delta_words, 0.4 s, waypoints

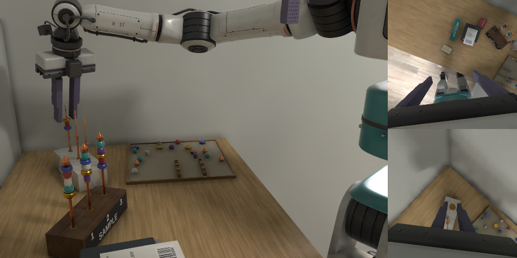R -325 273 916, -18 97 18, 71 0 71, 29. L 162 13 422, 0 100 0, -66 0 75, 128. Base. Camera 416, 0 32 95, 100 0 0

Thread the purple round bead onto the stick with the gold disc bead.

R right 2 up 47 away 1 tipaway 0 close 4 L right 1 near 1 B500500500
